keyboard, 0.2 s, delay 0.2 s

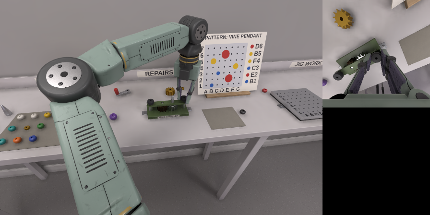R 92 370 496, 0 100 0, 93 0 -38, 25. Camera 444, 0 66 76, 100 0 0

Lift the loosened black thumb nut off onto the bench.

> q24 x25
